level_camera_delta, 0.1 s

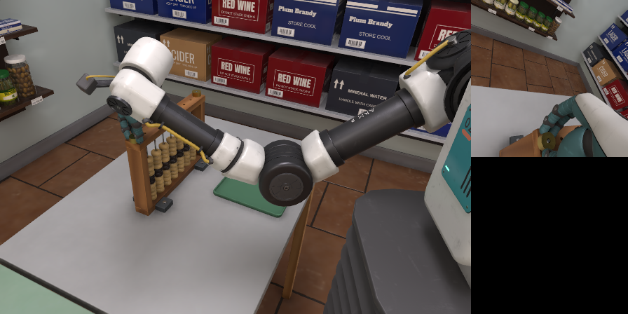R -206 422 683, 0 100 0, -50 0 87, 15, tips 7 33 123, 24 61 125, 7 66 125, -10 41 58, -21 40 53. Base. Camera 650, 3 57 82, 100 -4 0

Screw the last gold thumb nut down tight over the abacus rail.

R501501501500512500485t515529488i497488495m499483493r499501499l500500499 B500500500
